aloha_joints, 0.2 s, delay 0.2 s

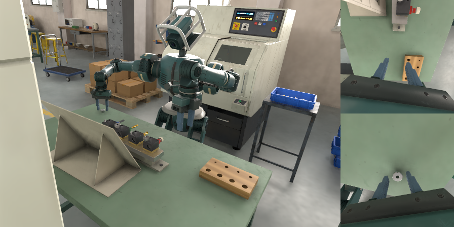R joints 113 112 -119 131 -101 90 1, 251 -432 28, 0 1 -100, 34 -94 -1, 47. L joints 105 25 -84 46 -89 108 -89, 603 253 245, 0 0 -100, -93 36 0, 46. Torso joints 362. Base. Camera 1327 496 631, -84 -36 -41, -41 91 6
[1.825, 0.431, -1.472, 0.796, -1.546, 1.879, -1.555, 0.42, 1.978, 1.946, -2.077, 2.282, -1.757, 1.571, 0.022, 0.42, 0.362, 0.000, 0.000, 0.000]

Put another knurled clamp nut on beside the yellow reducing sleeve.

[1.825, 0.431, -1.472, 0.796, -1.546, 1.879, -1.555, 0.42, 1.957, 1.943, -2.103, 2.274, -1.780, 1.530, 0.021, 0.42, 0.362, 0.000, 0.000, 0.000]
